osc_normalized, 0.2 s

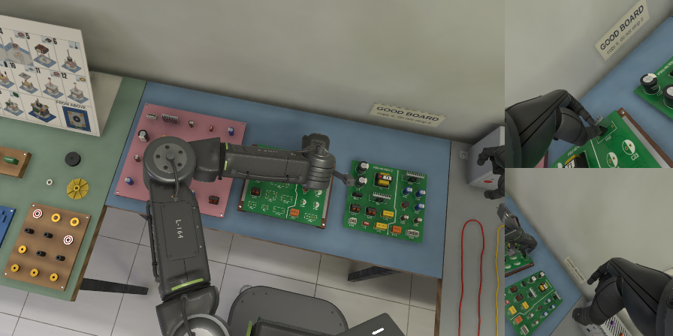R 439 -201 356, 0 0 -100, 97 26 0, 29, tips 13 10 104, 12 68 105, 6 37 63, -8 34 56, -18 32 50. L 528 64 66, 0 0 -100, -100 0 0, 0, tips 16 -31 104, 14 -47 105, 5 -37 54, -8 -36 48, -18 -35 44. Base. Camera 152 145 1009, 31 7 -95, 22 -98 0

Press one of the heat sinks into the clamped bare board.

[-0.001, 0.002, 0.001, 0.000, 0.000, 0.000, 0.27, 0.000, 0.000, 0.000, 0.000, 0.000, 0.000, 0.000, 0.000, 0.000, 0.000, 0.000, 0.000, 0.000, 0.000, 0.000, -0.002, -0.002, -0.002, 0.000, 0.000, 0.000, 1.00, 0.000, 0.000, 0.000, 0.000, 0.000, 0.000, 0.000, 0.000, 0.000, 0.005, -0.001, -0.008, -0.002, 0.000, -0.006, 0.000, 0.000, 0.000]
